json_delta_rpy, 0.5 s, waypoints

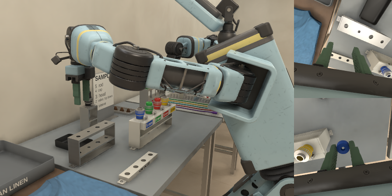R 384 -279 177, 0 0 -100, -16 -99 0, 28. L 557 307 247, 0 0 -100, 1 -100 0, 44. Base. Camera 42 1107 501, 32 -91 -26, -94 -33 2

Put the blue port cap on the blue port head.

{"right": {"position": {"x": 25.1, "y": 176.3, "z": 59.7}, "rotation": {"roll": 0.0, "pitch": 0.2, "yaw": 0.0}, "grip": 0.21}, "left": {"position": {"x": 0.0, "y": 0.0, "z": -0.7}, "rotation": {"roll": 0.0, "pitch": 0.1, "yaw": 0.0}}, "base": {"forward": -0.2, "left": -0.1, "turn_left": 0.0}}
